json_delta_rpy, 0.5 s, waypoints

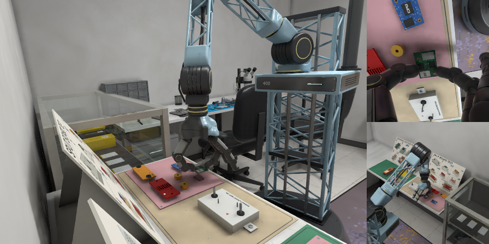R 701 8 37, 1 0 -100, -89 45 -1, 30, tips 0 -29 158, 30 108 169, 0 25 160, -30 108 169. Camera 1173 480 357, -64 -73 -24, -74 67 -6

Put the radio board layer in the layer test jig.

{"arm": {"position": {"x": 19.2, "y": 44.0, "z": 34.3}, "rotation": {"roll": 0.3, "pitch": 0.0, "yaw": 1.4}, "grip": 0.10, "thumb": {"thumb_x": 0.0, "thumb_y": 2.5, "thumb_z": -1.0}, "index": {"index_x": 0.0, "index_y": 0.5, "index_z": -0.4}, "middle": {"middle_x": 0.0, "middle_y": -3.1, "middle_z": -1.1}, "ring": {"ring_x": 0.0, "ring_y": 0.5, "ring_z": -0.4}}}
